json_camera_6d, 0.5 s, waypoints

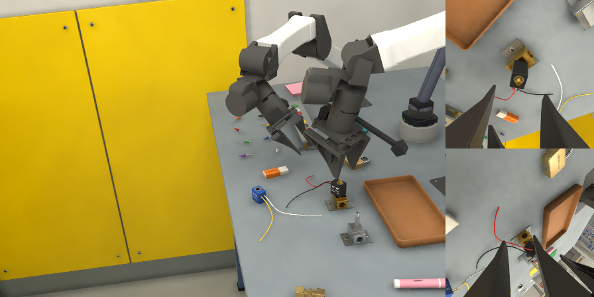R 195 -5 1313, 61 79 -4, 78 -60 -18, 31. L 263 43 1173, -11 74 67, -74 39 -55, 55. Camera 1607, -8 -86 -51
{"right": {"position": [0.195, -0.005, 1.313], "rotation": [0.168, -0.080, 0.983, 0.776, -0.604, -0.182], "gripper": 0.031}, "left": {"position": [0.263, 0.043, 1.173], "rotation": [0.663, 0.553, -0.505, -0.741, 0.387, -0.548], "gripper": 0.055}}

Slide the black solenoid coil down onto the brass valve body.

{"right": {"position": [0.179, -0.062, 1.322], "rotation": [0.168, -0.042, 0.985, 0.791, -0.590, -0.160], "gripper": 0.045}, "left": {"position": [0.292, 0.026, 1.131], "rotation": [0.664, 0.552, -0.504, -0.740, 0.390, -0.548], "gripper": 0.055}}
